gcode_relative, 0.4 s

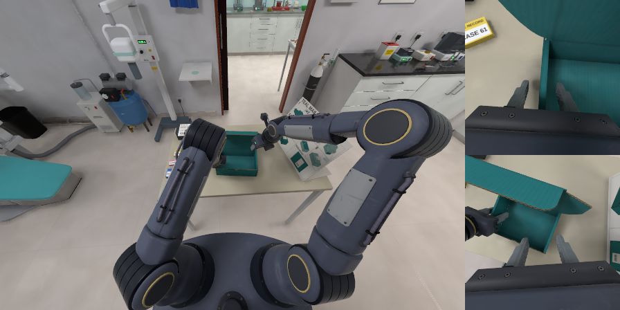R 554 -127 219, 38 20 -90, 40 -92 -3, 50. L 596 85 39, 54 -3 -84, -5 -100 0, 50. Base. Head 0 52. Camera 51 0 790, 62 0 -79, 0 -100 0

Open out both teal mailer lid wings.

T1 G91 G1 X7.6 Y-41.8 Z3.2 A1.1 B0.8 C14.9 S50.4
T2 G91 G1 X-18.8 Y16.3 Z59.5 A-0.1 B1.9 C-13.0 S49.8
